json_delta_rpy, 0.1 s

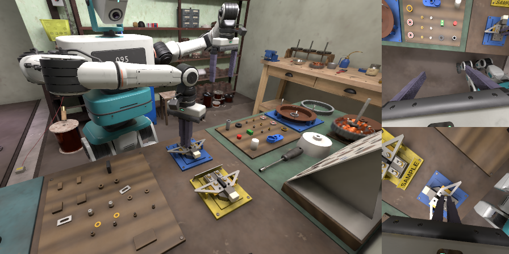R 427 75 42, 1 0 -100, -96 -27 0, 10. L 316 401 219, 0 0 -100, 0 -100 0, 128. Base. Camera 832 -282 444, -62 59 -52, 68 74 2

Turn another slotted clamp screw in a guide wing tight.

{"right": {"grip": 0.19}}
